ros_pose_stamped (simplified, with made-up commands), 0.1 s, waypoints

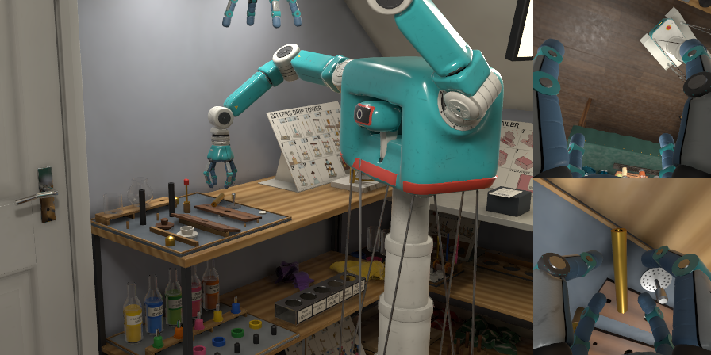R 348 -581 933, 3 5 -100, -26 96 4, 53, tips 0 -34 123, 33 0 123, 0 33 123, -33 0 123. L 504 239 1463, 0 0 -100, 0 -100 0, 126, tips 0 73 123, 73 0 123, 0 -73 123, -73 0 123. Base. Camera 983 1541 1493, -34 -91 -24, -94 35 0
right_pose: {position: {x: 0.3477, y: -0.5811, z: 0.9333}, orientation: {x: -0.130, y: 0.991, z: 0.024, w: 0.018}}
right_gripper: {position: 0.0535}
right_thumb: {thumb_x: 0.0000, thumb_y: -0.0335, thumb_z: 0.1231}
right_index: {index_x: 0.0333, index_y: 0.0000, index_z: 0.1229}
right_middle: {middle_x: 0.0000, middle_y: 0.0333, middle_z: 0.1233}
right_ring: {ring_x: -0.0334, ring_y: 0.0000, ring_z: 0.1231}
left_pose: {position: {x: 0.5040, y: 0.2391, z: 1.4634}, orientation: {x: 1.000, y: 0.001, z: 0.000, w: 0.001}}
left_gripper: {position: 0.1261}
left_thumb: {thumb_x: 0.0000, thumb_y: 0.0727, thumb_z: 0.1231}
left_index: {index_x: 0.0728, index_y: 0.0000, index_z: 0.1231}
left_middle: {middle_x: 0.0000, middle_y: -0.0727, middle_z: 0.1231}
left_ring: {ring_x: -0.0728, ring_y: 0.0000, ring_z: 0.1231}
base: {forward: 0.0000, left: 0.0000, turn_left: 0.000}

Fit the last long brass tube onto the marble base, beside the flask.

right_pose: {position: {x: 0.3470, y: -0.5819, z: 0.9088}, orientation: {x: -0.147, y: 0.989, z: 0.024, w: 0.018}}
right_gripper: {position: 0.0533}
right_thumb: {thumb_x: 0.0000, thumb_y: -0.0336, thumb_z: 0.1232}
right_index: {index_x: 0.0335, index_y: 0.0000, index_z: 0.1227}
right_middle: {middle_x: 0.0000, middle_y: 0.0338, middle_z: 0.1233}
right_ring: {ring_x: -0.0330, ring_y: 0.0000, ring_z: 0.1231}
left_pose: {position: {x: 0.5032, y: 0.2392, z: 1.4636}, orientation: {x: 1.000, y: 0.000, z: 0.000, w: 0.000}}
left_middle: {middle_x: 0.0000, middle_y: -0.0728, middle_z: 0.1231}
base: {forward: -0.0012, left: 0.0000, turn_left: 0.000}
